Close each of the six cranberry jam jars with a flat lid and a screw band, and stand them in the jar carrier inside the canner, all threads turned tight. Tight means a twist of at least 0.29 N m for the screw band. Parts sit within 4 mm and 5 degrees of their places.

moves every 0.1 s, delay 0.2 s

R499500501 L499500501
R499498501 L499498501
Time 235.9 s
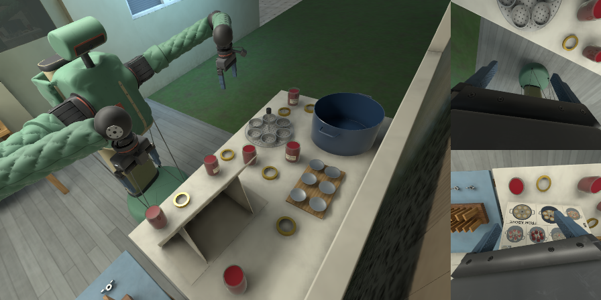C545 R416636365500600500547500588110e299602325 L485640508500600500452500412110e471605631

R499493501e503491500 L499493500e501491498
R499485500e503482500 L499485500e501482498
R499478500e503476500 L499478501e501476498
R499474501e503475501 L499474501e501475498
R499474501e503476501 L500474501e501476497
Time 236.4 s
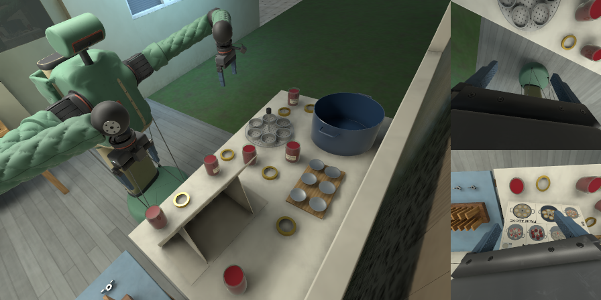C545 R416631365500600500547500588110e299598325 L485635508500600500452500412110e471601631

R499479501e503478500 L499479501e501479497
R499480500e503477500 L499480500e501478498
R499479500e503477500 L499479500e501476498
R499478501e503477500 L499478501e501476498
R499478501e503476500 L499478501e501477498
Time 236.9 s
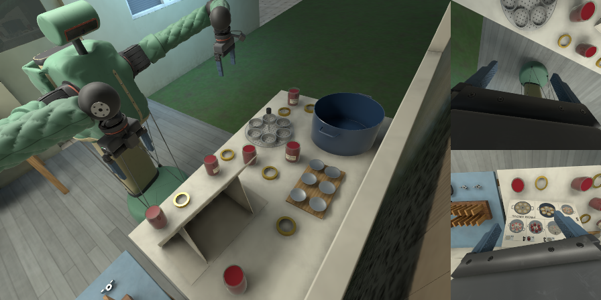C545 R416618365500600500547500588110e299587325 L485622508500600500452500412110e471589631

R499480501e503476500 L499481501e501477498
R499487501e502480500 L499487501e501480498
R499495501 L499494501
hold
hold
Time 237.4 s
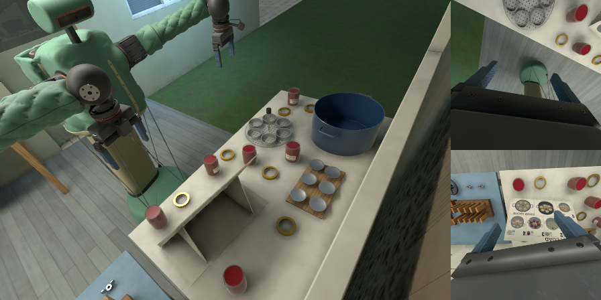C545 R416608365500600500547500588110e299575325 L485612508500600500452500412110e471578631

hold
hold
hold
B503502496
B509505487
B516509477
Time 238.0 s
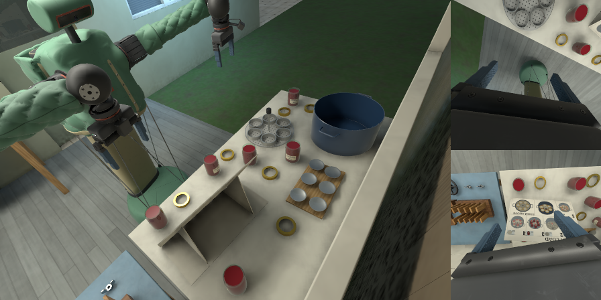C545 R416608365500600500547500588110e298575325 L485612508500600500452500412110e471577631

B522513469
B527516461
B531518456
B534520451
B534520450
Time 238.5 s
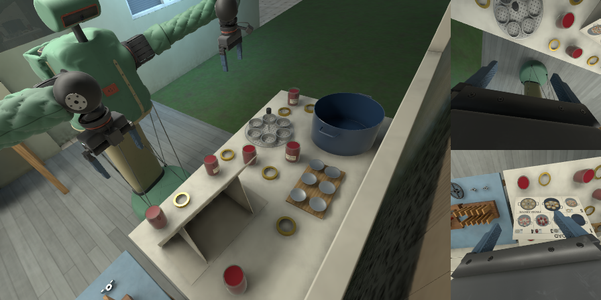C545 R412609356500600500555500583110e292575327 L494612492500600500445500417110e492577616

B534519450
B533518453
B529517459
R499500501 L499500501 B524514466
B518511474
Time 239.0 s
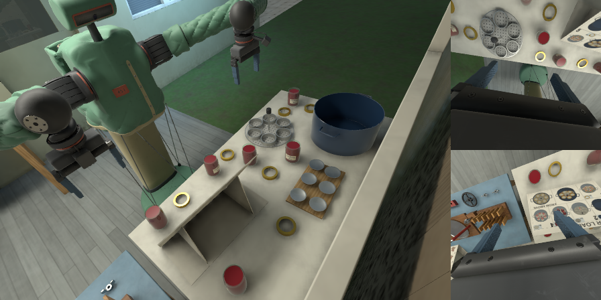C545 R403608342500600500568500573110e278575334 L506612463500600500432500427110e527577582

B511506484
hold
hold
hold
hold
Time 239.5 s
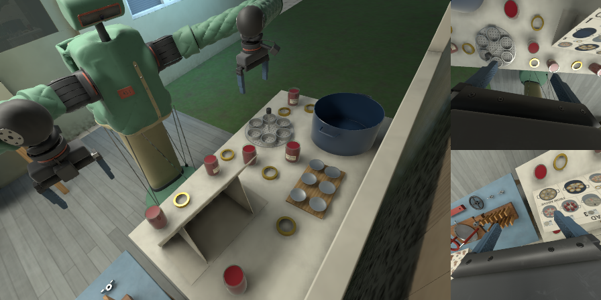C545 R397608334500600500575500566110e272575337 L511612444500600500425500434110e541577565

hold
hold
hold
L499493502
L500486502
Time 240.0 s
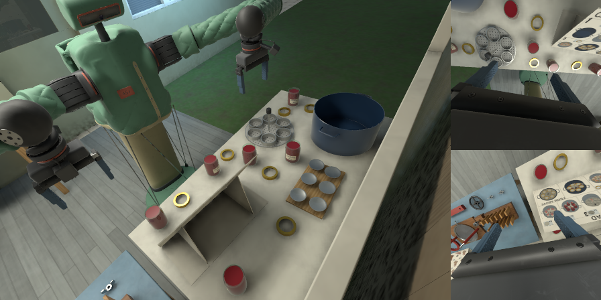C545 R397608334500600500575500566110e273575337 L511612444500600500425500434110e541577565

L502486506
L504494511500500500460
L507510520500500500460
L511527527500500500460
L515541535500500500470
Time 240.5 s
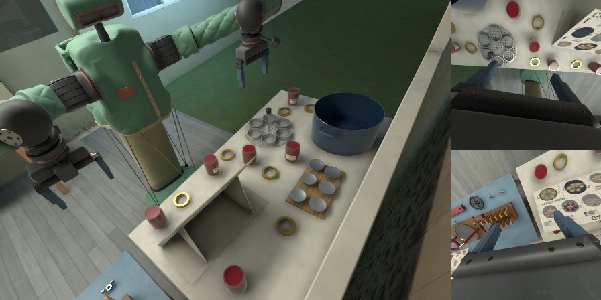C545 R397608334500600500575500566110e273575337 L511607446500600500425500434110e540576567

L517548540e492524544
L518552543
L518549541
L518551541
L518552542
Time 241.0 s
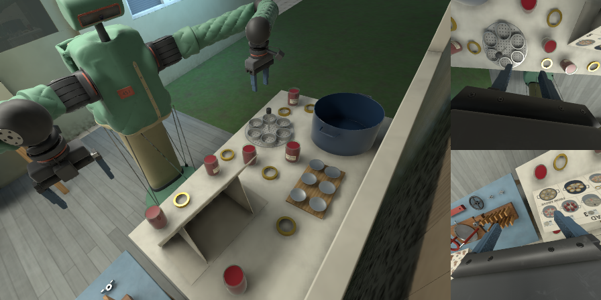C545 R397608335500600500575500566110e272575337 L519628465500600500425500434054e536589588

L518551542
L516547538
L511544529
L508539520
L504529510
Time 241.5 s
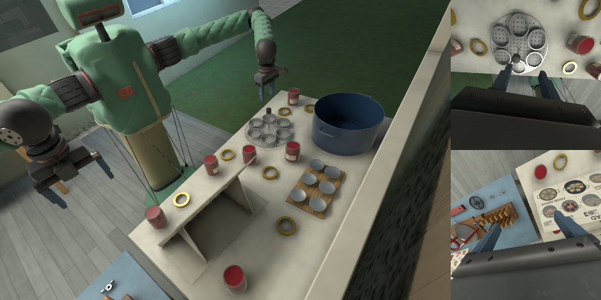C545 R397608335500600500575500566110e273575337 L528655486500600500425500434054e525602612

L501518504
L499508501
hold
hold
hold
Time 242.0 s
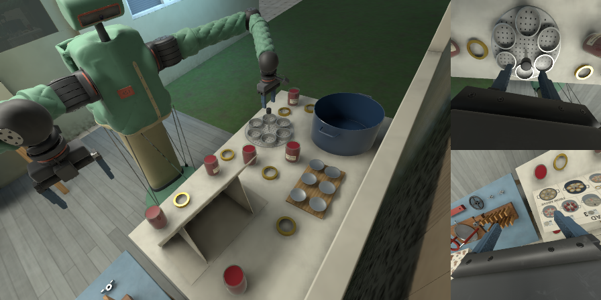C545 R397608334500600500575500566110e273575337 L531668492500600500425500434054e522605617

hold
hold
hold
L499501500
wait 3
L498507500
L498515500
L499525500
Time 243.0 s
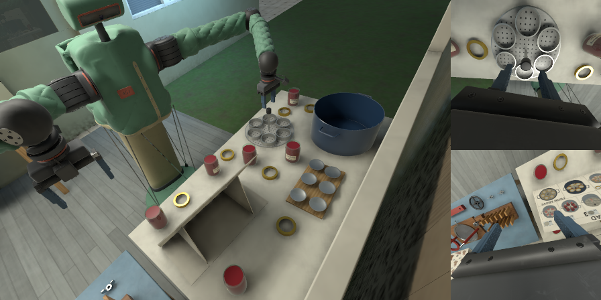C545 R397608334500600500575500566110e273575337 L530669492500600500425500434054e522605617

L499531500
L499527501
L499517501e503499497
L499507501e502497498
hold
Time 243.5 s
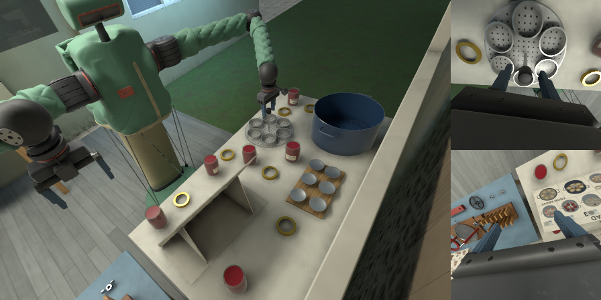C545 R397608334500600500575500566110e273575337 L530681492500600500425500434054e523606615

hold
L500501501500500500460
hold
hold
L499500500
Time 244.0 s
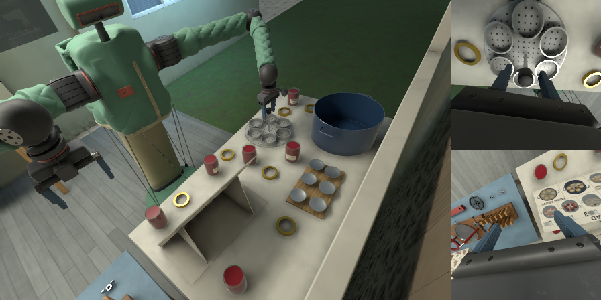C545 R397608334500600500575500566110e273574337 L530682492500600500425500434054e523606615

hold
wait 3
L499493500
L500483500
L504466499500498499500
L510450497499496499500
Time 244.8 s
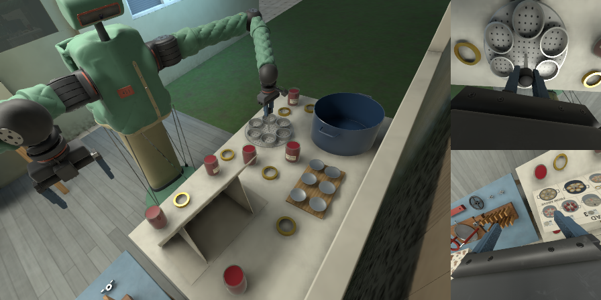C545 R397608334500600500575500566110e273574337 L530682492500600500425500434025e523606615

L516441494499495500500
L522438493500495500500
L524440492500494500500
L524444492500493500500e507486485
L527457491500494500500
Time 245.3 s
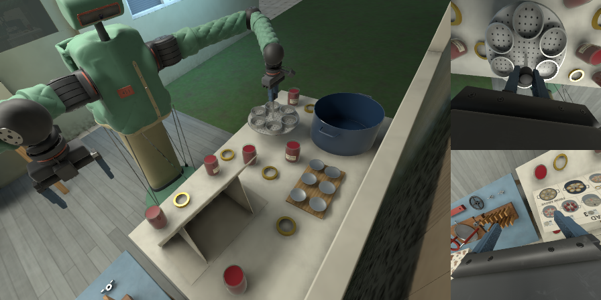C545 R397608335500600500575500566110e273574337 L537657490500600500429500429025e524603615

L535468489500494499500
L546484486500493499500
L556494483499492499500
L561499481499492500500e514490469
L562499481500492500500e515488464
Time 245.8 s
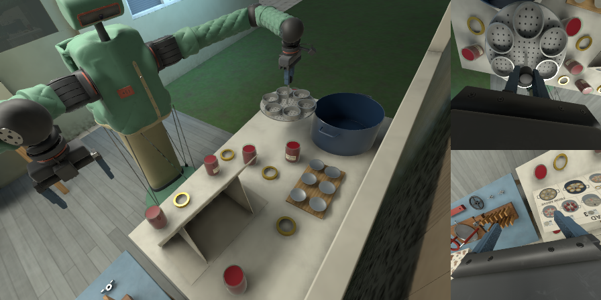C545 R397608334500600500575500566110e273574337 L552637486500600500437500422025e528598607

L563498480500492499500e515489461
L562499481500493499500e514490460
L563499481500493499500
L558499482500494499500
L550500484500496499500
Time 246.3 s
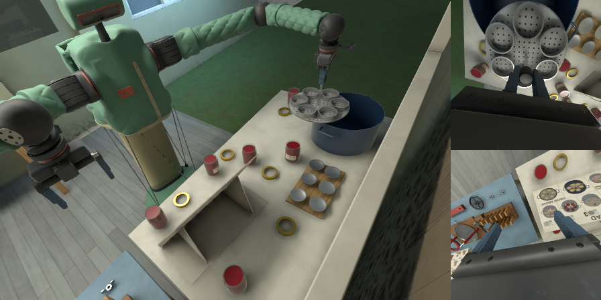C545 R397608334500600500575500566110e273575337 L586637476500600500450500414025e536593589

L541499487500497499500
L528499491
L517498495499499499500
L506499498e501496491
Le501495493
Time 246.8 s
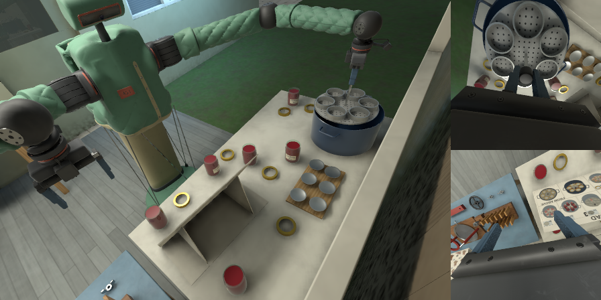C545 R397608334500600500575500566110e272575337 L615637468500600500457500410025e542591571

hold
hold
L499505501
L499513501
L499527501501500500500
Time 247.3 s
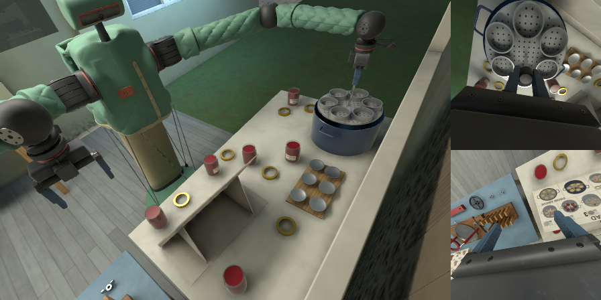C545 R397608335500600500575500566110e272575337 L617637468500600500458500409025e542591570

L499540500
L499547500e502511494
L499549501e502511494
L499549501e502515494
L498547501e502514493
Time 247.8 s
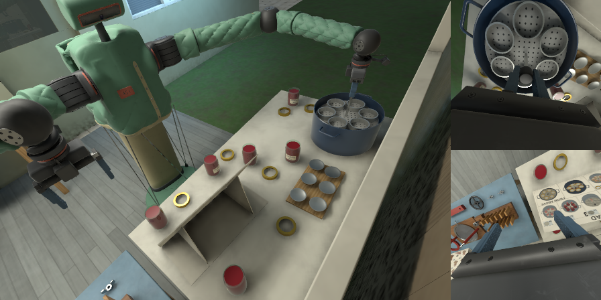C545 R397608334500600500575500566110e272575337 L617651468500600500458500409025e542596570

L498538500e502511492
L499528500e502507491
L499517500e501505494
L498510501e501504495
L498503501e501500495
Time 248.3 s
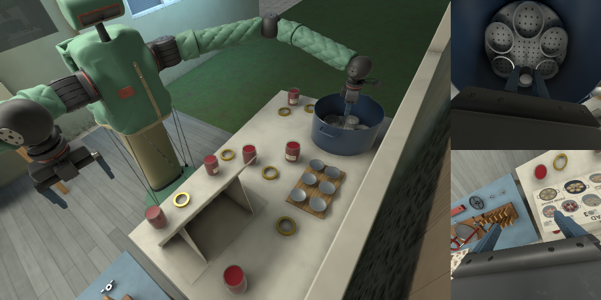C545 R397608335500600500575500566110e272575337 L617677468500600500458500409025e543603568

L499500500
hold
hold
L499498500
hold
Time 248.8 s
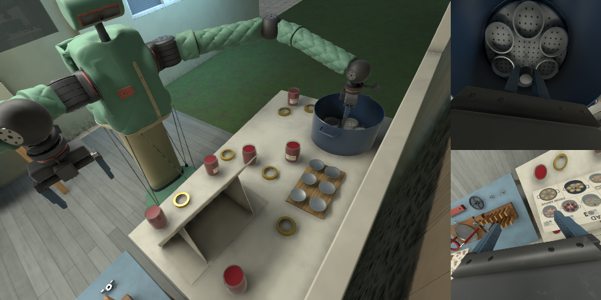C545 R397608335500600500575500566110e272575337 L617680468500600500458500409025e543603568

hold
hold
L499500501500500500525
hold
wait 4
L499497500
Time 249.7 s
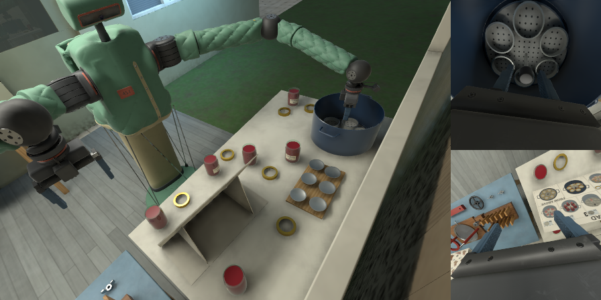C545 R397608335500600500575500566110e272575337 L617680468500600500458500409050e543604568

L499491500
L498482499500500500527
L496471498
L491467492
L482477483e501489491
L472487471e502492485
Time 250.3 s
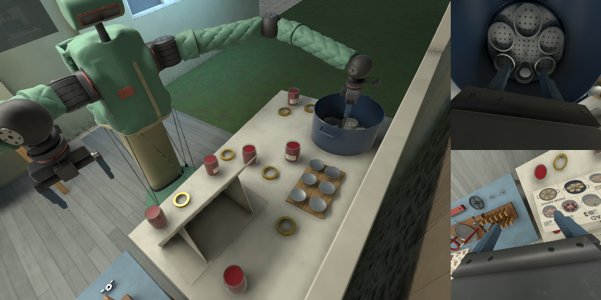C545 R397608335500600500575500566110e272575337 L617673467500600500458500409071e543602568

L463496462e503495479
L456499454e503495474
L452500451e503497471
L452501451e503499467
L453502452e502498466
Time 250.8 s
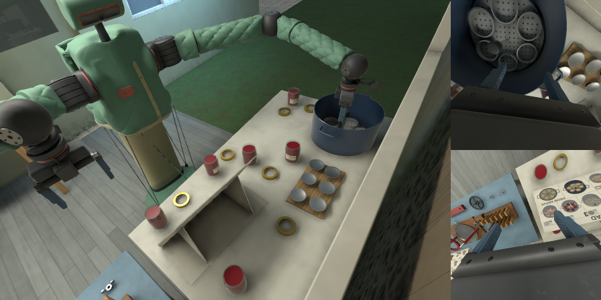C545 R397608334500600500575500566110e272575337 L604666453500600501458501409077e544598561

L456507455e501498466
L460515460e501503465
L468527468e500508471
L479541479e500515476
L488550488e500519481
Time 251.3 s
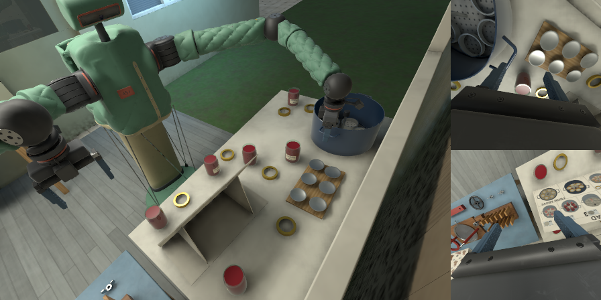C545 R397608334500600500575500566110e273575337 L579669425500600501458501409077e545598545

L494548494499500500500e500517486
L497539498
L499527501
L499514500
L499507501
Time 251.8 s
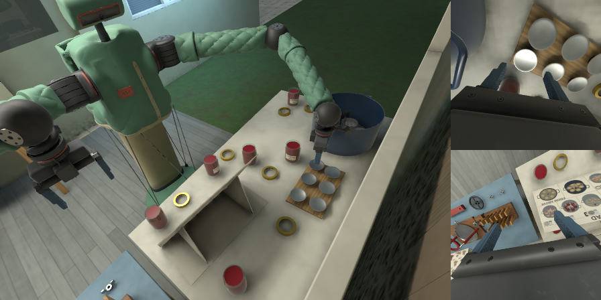C545 R397609334500600500575500566110e272575337 L573692418500600501458501409077e546607537

hold
hold
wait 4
L500500502
hold
hold
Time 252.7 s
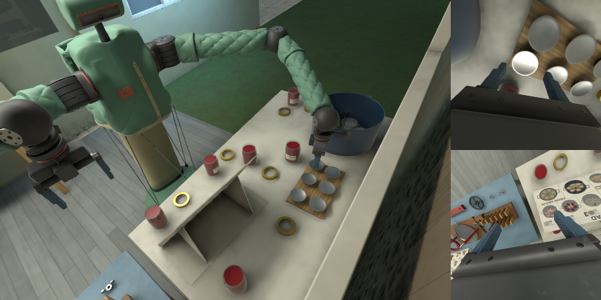C545 R397608334500600500575500566110e272575337 L573695418500600500458500409077e545608537

hold
L500505501
L500510501
L500517502
L500520502
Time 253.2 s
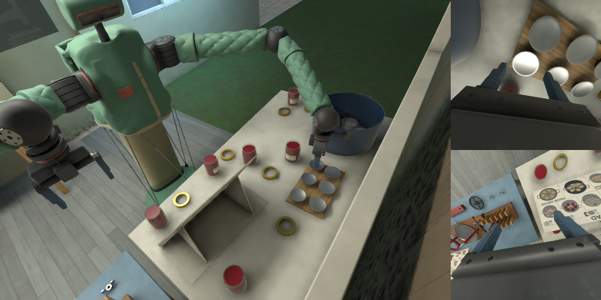C545 R397608334500600500575500566110e272575337 L573697418500600500458500409077e545609537

L500517501
L499511500
L499505501
hold
hold
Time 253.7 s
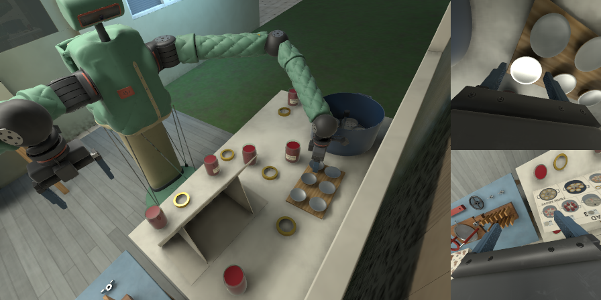C545 R397608334500600500575500566110e272575337 L573704418500600500458500409077e545612536

L500500501500500500483
hold
hold
hold
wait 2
L499501500500500500496
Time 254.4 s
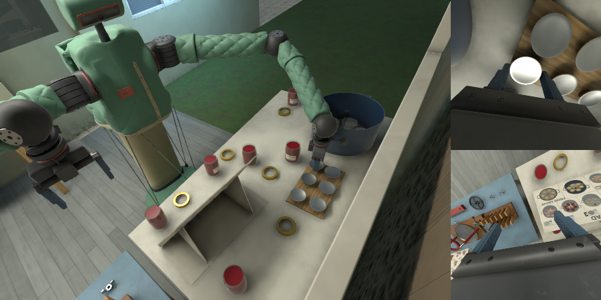C545 R397608334500600500575500566110e272575337 L573704419500600500458500409062e545613536

hold
hold
hold
L500495501e500494498
L499487502e500491501
L498473502e501488502
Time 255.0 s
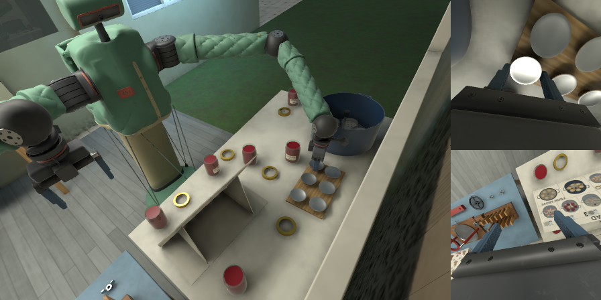C545 R397608334500600500575500566110e272575337 L573704418500600500458500409062e545613535

L496462504e501482507
L488457511e502483516
Re503497499 L480455518e501480524
L472465526e500485529
L468472530e499487532
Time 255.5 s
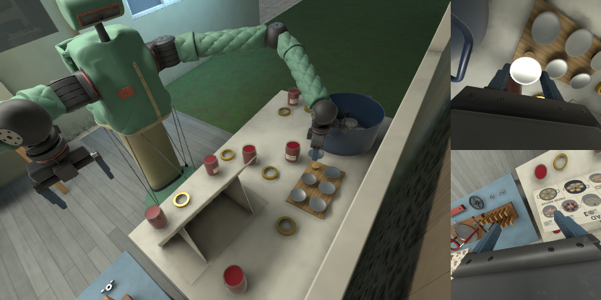C545 R397608334500600500575500566110e272575337 L570687421500600500458500409062e546605541

L469481528e498490530
Re504499499 L475488523
L483493515e499498513
L489495509
L494500505
